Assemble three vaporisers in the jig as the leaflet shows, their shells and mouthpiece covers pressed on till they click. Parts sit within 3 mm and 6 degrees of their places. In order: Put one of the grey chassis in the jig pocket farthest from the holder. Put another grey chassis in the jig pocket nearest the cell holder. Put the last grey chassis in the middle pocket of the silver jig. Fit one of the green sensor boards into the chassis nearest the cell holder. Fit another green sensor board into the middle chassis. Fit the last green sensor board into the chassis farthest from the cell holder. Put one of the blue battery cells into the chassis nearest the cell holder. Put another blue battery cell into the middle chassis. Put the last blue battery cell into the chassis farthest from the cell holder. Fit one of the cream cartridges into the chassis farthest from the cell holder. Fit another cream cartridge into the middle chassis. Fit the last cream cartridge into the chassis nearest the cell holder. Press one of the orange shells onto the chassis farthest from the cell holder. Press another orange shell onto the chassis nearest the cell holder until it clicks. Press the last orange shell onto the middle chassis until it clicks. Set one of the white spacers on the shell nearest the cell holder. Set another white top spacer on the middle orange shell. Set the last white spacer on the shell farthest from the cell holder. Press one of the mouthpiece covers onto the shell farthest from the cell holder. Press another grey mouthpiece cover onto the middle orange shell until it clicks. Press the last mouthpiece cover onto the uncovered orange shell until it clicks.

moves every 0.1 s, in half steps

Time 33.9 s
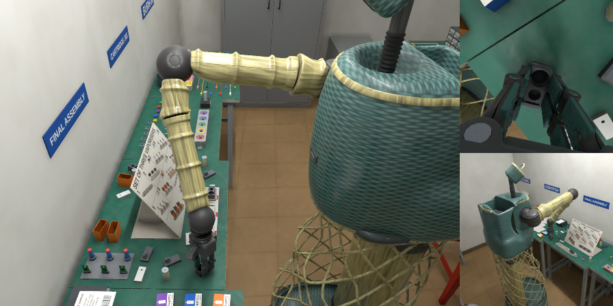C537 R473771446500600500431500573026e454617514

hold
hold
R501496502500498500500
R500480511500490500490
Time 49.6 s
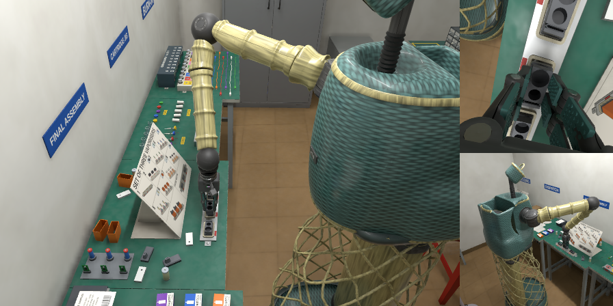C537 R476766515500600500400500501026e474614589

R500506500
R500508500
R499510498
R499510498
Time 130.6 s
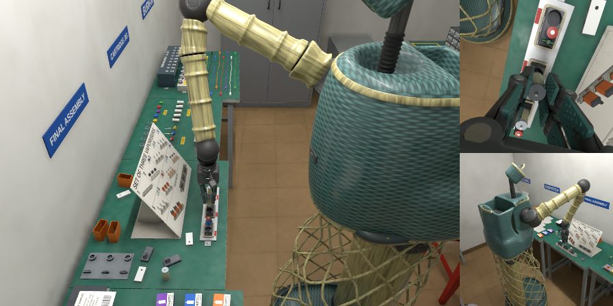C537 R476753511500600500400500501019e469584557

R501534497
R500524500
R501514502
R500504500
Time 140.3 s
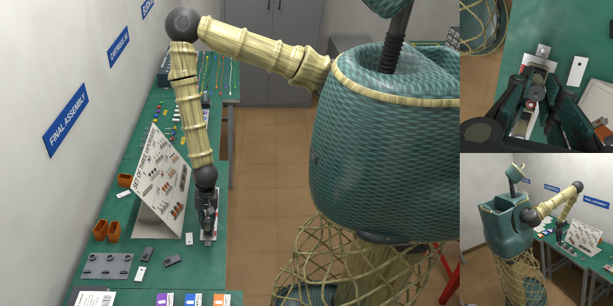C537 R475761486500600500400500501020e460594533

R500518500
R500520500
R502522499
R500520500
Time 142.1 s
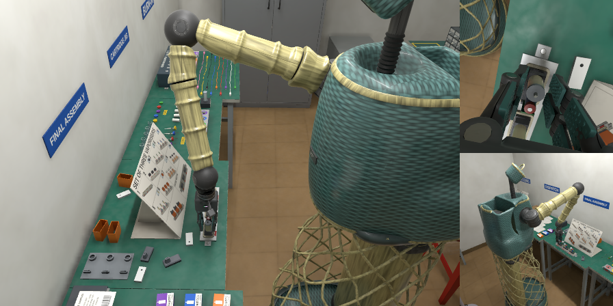C537 R475763486500600500400500501033e459597534

R502496499
R500478500
R499456503
R485438512502508499500
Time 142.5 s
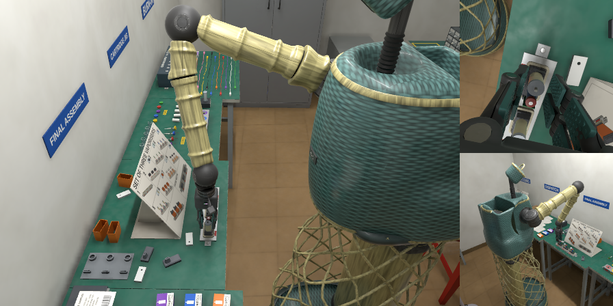C537 R475760486500600499400500501033e461591534

R471428524502518499519e535420512
R456424536500526500500
R447424546500530500500
R440426549500532500500e546438563
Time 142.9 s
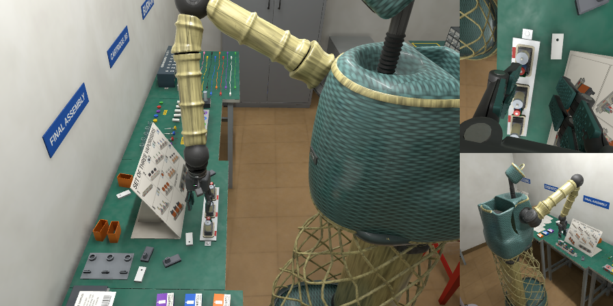C537 R468744492500600500401500516052e470574540

R440428549500532500500e545456588
R437428548500532500500e545468594
R435430549502532499500e545474588
R435432547502532499500e544482579
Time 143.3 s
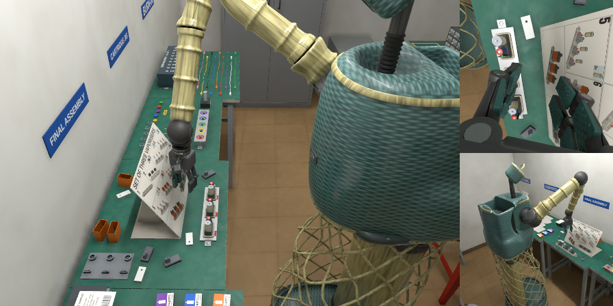C537 R454728503500600500408500540052e480566560

R430432547500532500500e542484569
R428434547500532500500e538486558
R428438545500532500500e531490546
R424442542502532499500e524494534
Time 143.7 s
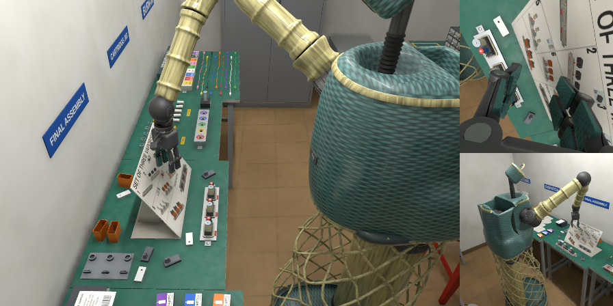C537 R437711515500600499422501563052e489563574

R420446542503532501500e517498526
R415452542501532502500
R412460543500532500500
R408478545500532500500
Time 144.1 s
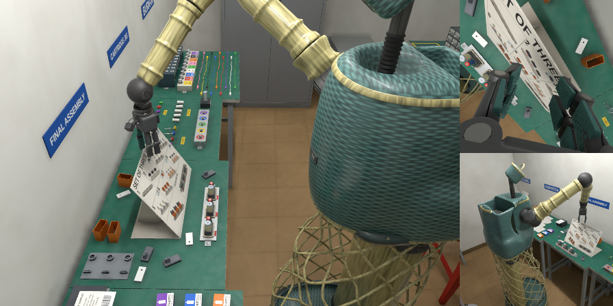C537 R419701525500600499440501580052e491564579

R406494545501530502500e476528494
R411520546503530501500e467540492
R418542547503532501500
R430562547501532502500
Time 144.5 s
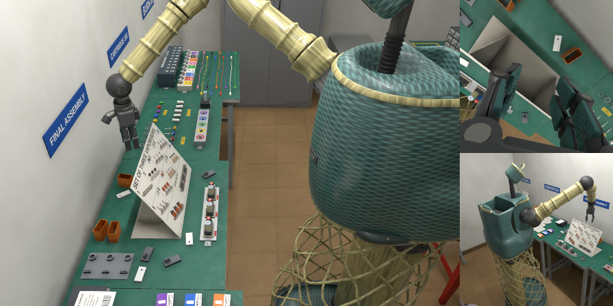C537 R399704536501600500461500592052e484572577

R440576545501532502500
R453586544501532502500
R460590541501532502500e462568491
R466594539501532502500e466572494
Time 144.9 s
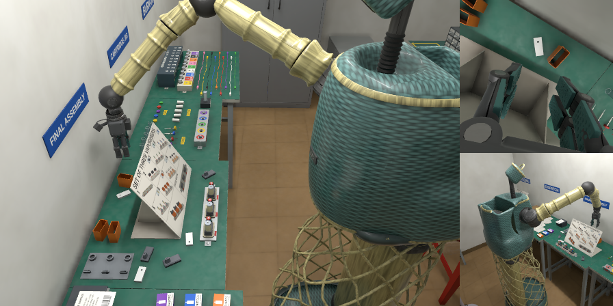C537 R389719544501600500482500598052e475587574

R470596540501532502500e467574492
R475594535501530502500e470570488
R480588531501528502500e474566489
R484580526501524502500e479562491
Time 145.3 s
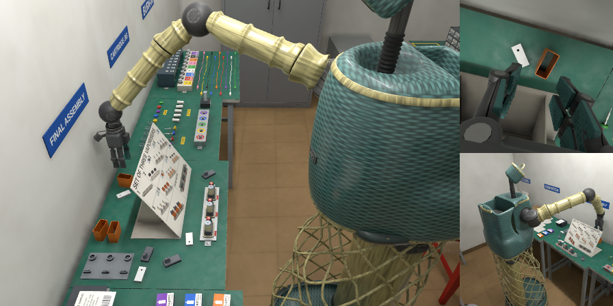C537 R382741554501600500508500600052e468603572

R489570521501522502500e482558492
R493560516501516502500e488544492
R495550510501510502500e489540494
R498536505501506502500e492530497
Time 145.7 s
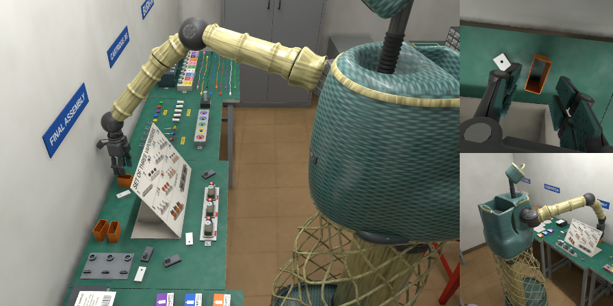C537 R380755558501600500520500598052e465614571

R501526502
R502514499
hold
hold
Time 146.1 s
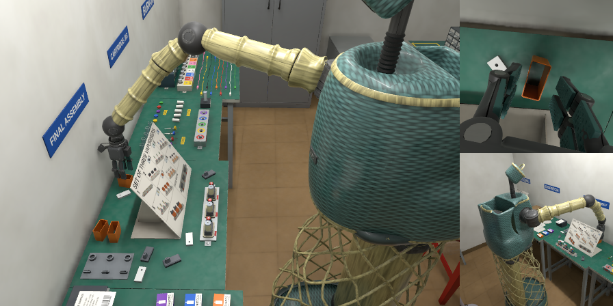C537 R380759558500600500521500598052e464617571

hold
hold
hold
R501516497
R501534497
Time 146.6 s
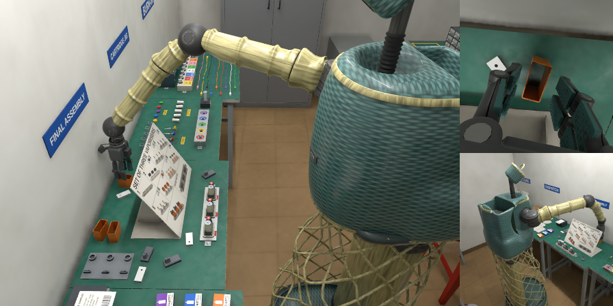C537 R380761558500600500521500598052e464618570

R499542498
R500540500
R502526499
R502512499
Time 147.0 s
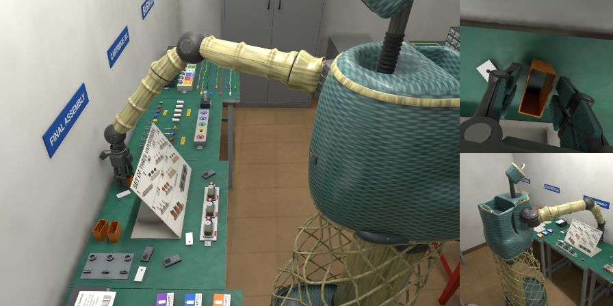C537 R379768558500600500521500598052e462624569

hold
R502500499
R500500500500500500465
hold
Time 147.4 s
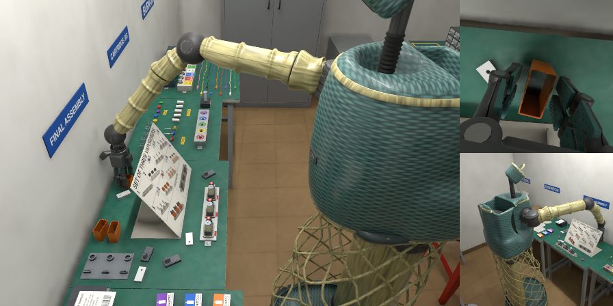C537 R379769558500600500521500598046e462625569

R502498499
hold
hold
hold
R500496500
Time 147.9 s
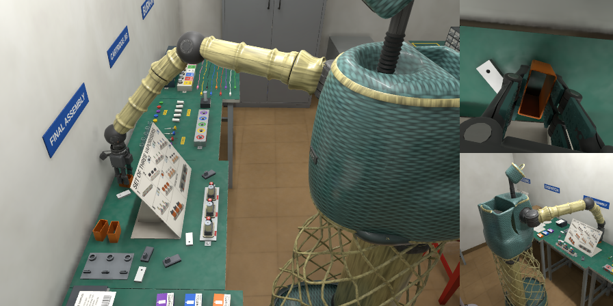C537 R380769558500600500521500598029e462624569

R502476499500494500500
R503450497500488500500
R503424497500480500500e516444519
R509408496502474499500e520434524
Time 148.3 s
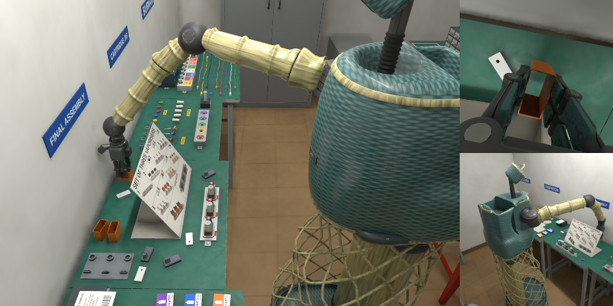C537 R380757558500600500510500599029e464617571

R510396494500470500500e526426528
R512388493500468500500e531422529
R517388493499466498500e538422530
R521388494501466497500e540426530
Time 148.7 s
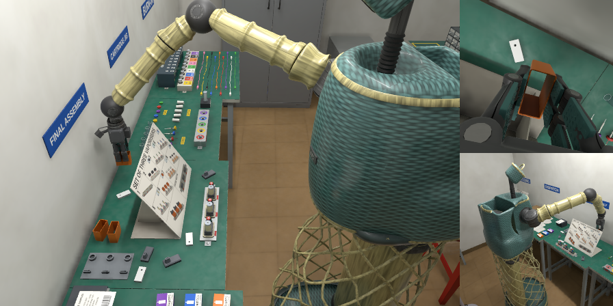C537 R383733557499600500485500599029e471599577

R527388492501466497500
R531390492499466498500
R538392494499468498500
R546398493500468500500e558436538
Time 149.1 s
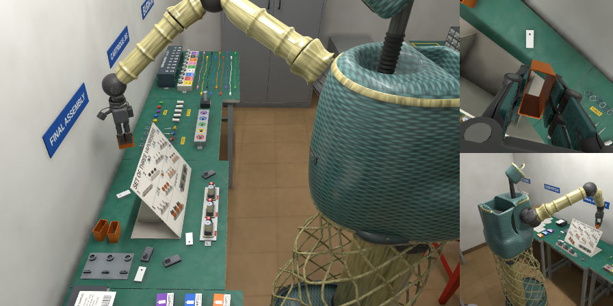C537 R391710555499600500462500592029e482583584

R561406491502466499500e564440542
R576420492501466497500
R591444492499466498500
R604472492499466498500
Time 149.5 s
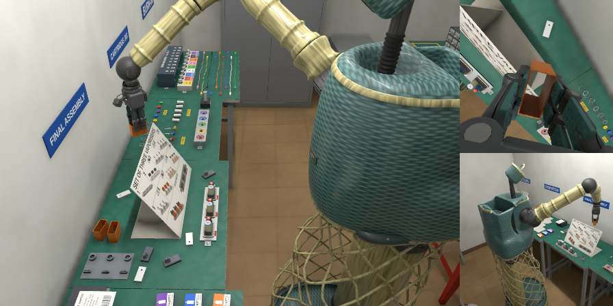C537 R405696554499600500442499581029e497570594

R609502492501466497500e559478546
R607524488501466497500e547494544
R604542487499468498500
R597552486499468498500
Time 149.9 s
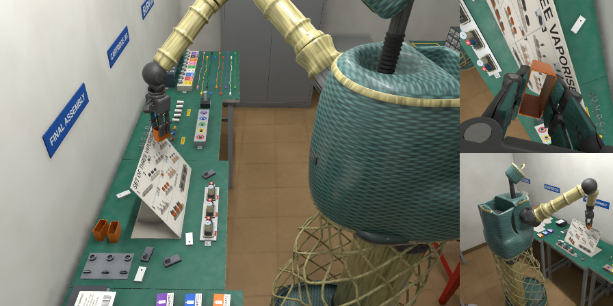C537 R431701551499600500421499562029e508567602

R595562484499466498500e512510519
R590568482501466497500e501516514
R585572482499468498500e490520508
R581574481499468498500e483520500
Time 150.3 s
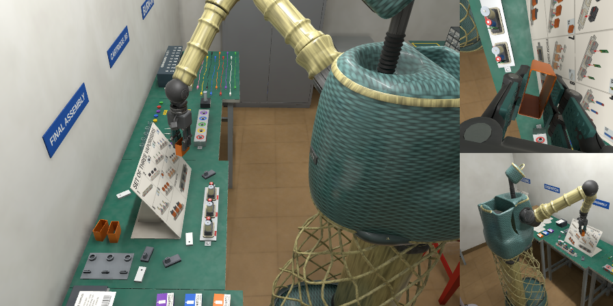C537 R450716547500600500408500540029e508570605

R578576480500466500500e473522491
R576580479500466500500e464526486
R569576479500470500500e459530482
R564574482500472500500e457536483
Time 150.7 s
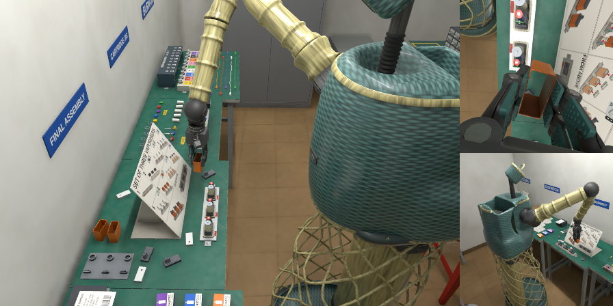C537 R466734543500600500401500517029e501576602

R554566483500474500500e461540487
R546558486500478500500
R534550489500484500500
R524542491500490500500
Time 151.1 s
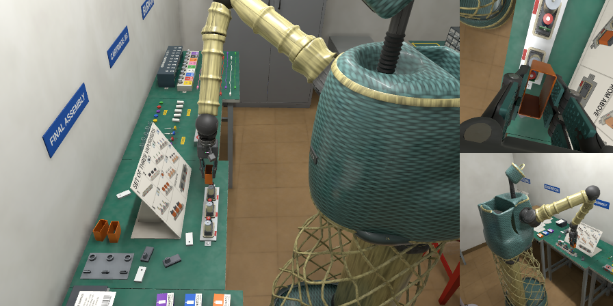C537 R475746540500600500400500502029e493584599

R513534495
R504524499
R500512500
hold
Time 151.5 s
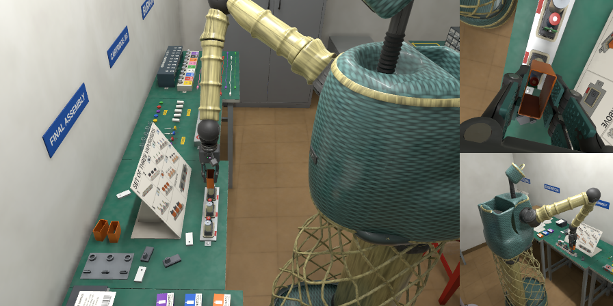C537 R476751540500600500400500501029e490589599

hold
hold
R501504497
R502508495
R503516497e496518506
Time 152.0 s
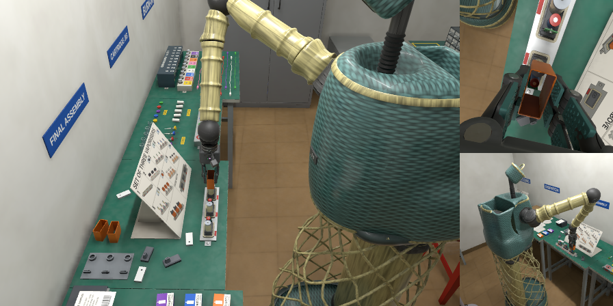C537 R476751540500600500400500501029e489591599

R502522499e494524507
R500524500e494528507
R499524498498500501500e493524503
R499524498e491522499
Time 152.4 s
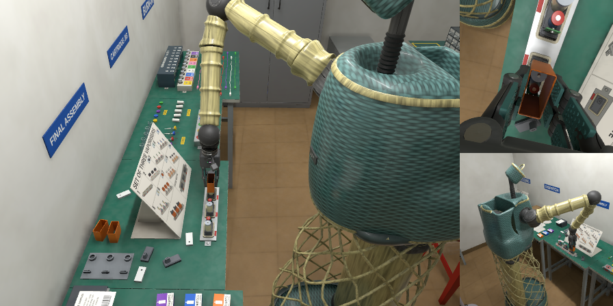C537 R476757540500600500400500501029e488596600

R502522499e492522501
R502518499e494520500
R500516500e494514500
R500514500e496516501
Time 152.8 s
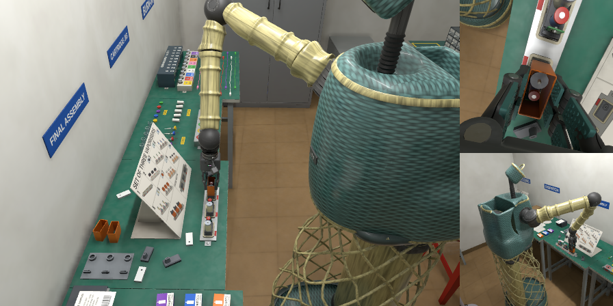C537 R476761540500600500400500501029e486599599

R500520500e498522505
R500526500e496524506
R501532502e497530510
R501534502e500536511
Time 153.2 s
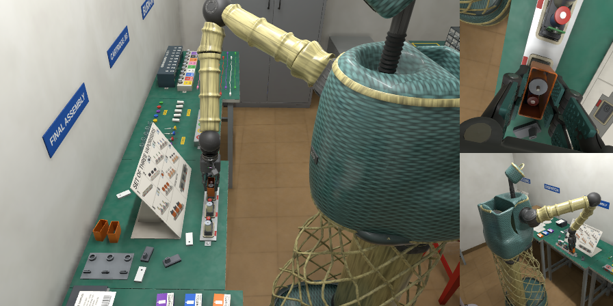C537 R476762539499600502400499501030e484601598

R501536502e501536514
R501530504497500499500e496528506
R501536504
hold
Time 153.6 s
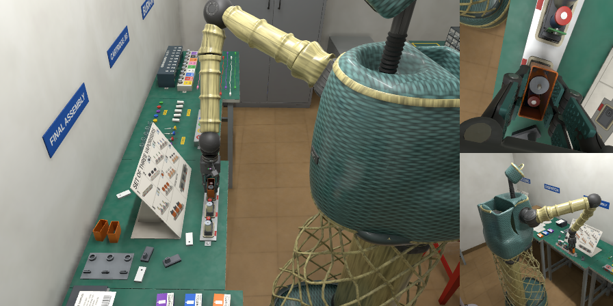C537 R476764539499600500400499500030e484603599

R501536504
hold
hold
R502518506
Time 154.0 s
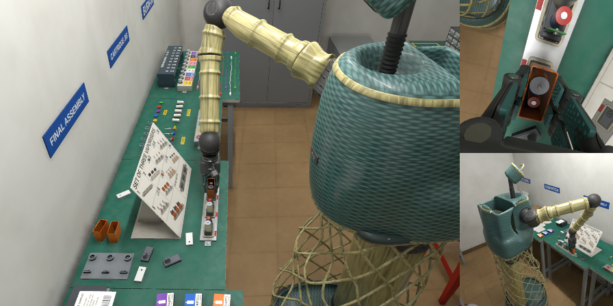C537 R476764539499600500400499500029e485603599

R502502506500500500513
R501500504
R501500502
hold
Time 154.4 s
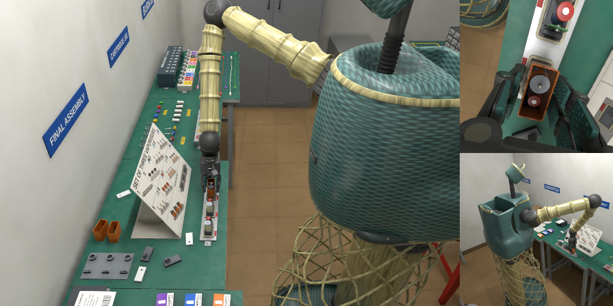C537 R476764540500600499400500500043e485603600

R501494497502500499506
R500476500
R500456500
R500446500
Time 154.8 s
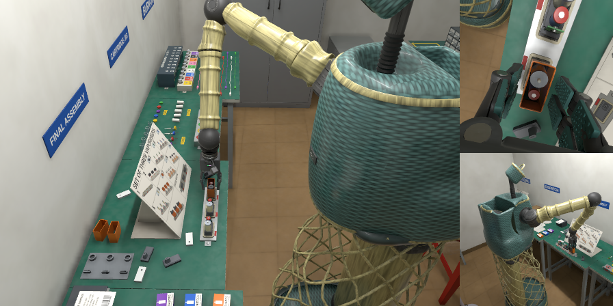C537 R476760540500600500400500500049e487598600

R503450501e523454504
R500470500
R500492500
hold
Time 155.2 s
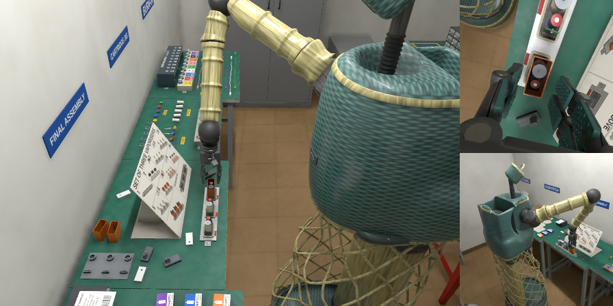C537 R476752540500600500400500500049e490591600

hold
R499500498500500500470
hold
hold
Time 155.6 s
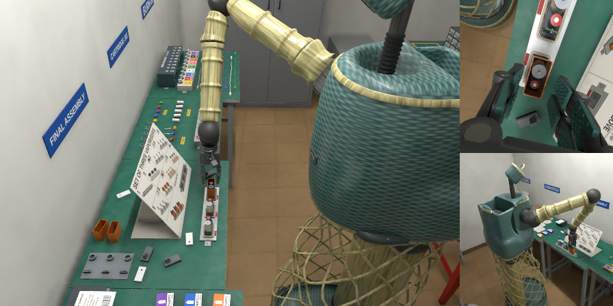C537 R476752540500600500400500500037e490591600

R500500500
hold
R501506497
R500512496
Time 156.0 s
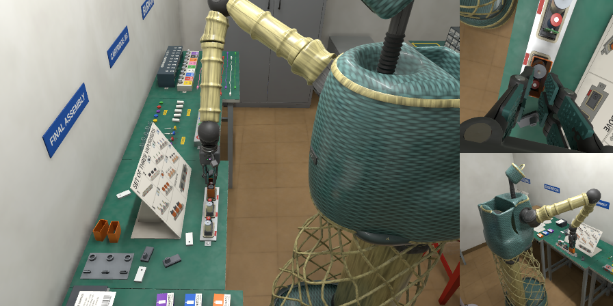C537 R476752540500600500400500500019e489592600

R500514496
R499510498
R500506500
R500506500
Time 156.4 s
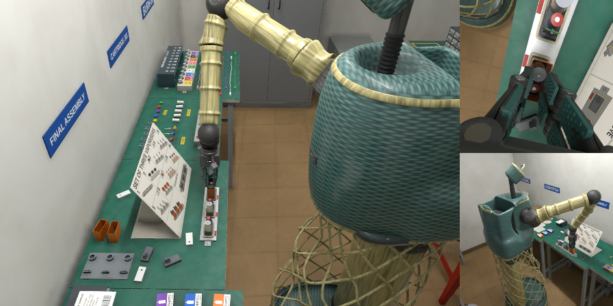C537 R476755539500600500400500500019e488594599

R501506502
R501508504
R500512506
R500514506
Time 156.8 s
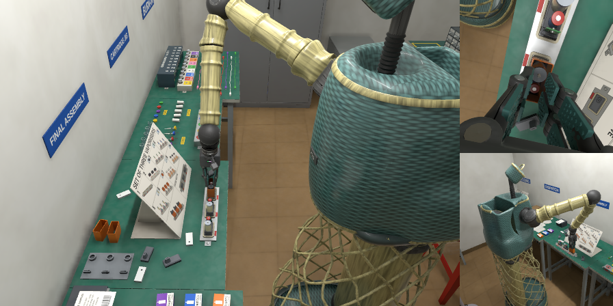C537 R476755540500600500400500500019e488594600

R500516506
R500518506
hold
hold
